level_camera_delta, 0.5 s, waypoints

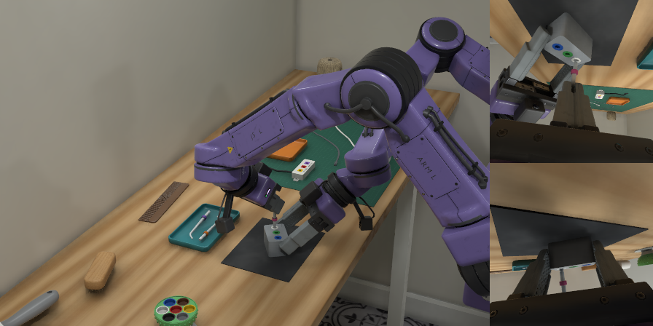R 60 749 1153, -74 66 -10, 13 0 -99, 59. L 41 686 1167, 47 71 52, -74 0 67, 4. Camera 776, -1 46 89, 100 2 0

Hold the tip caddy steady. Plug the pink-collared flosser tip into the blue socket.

R500505500500500499490 L500489500500500499496
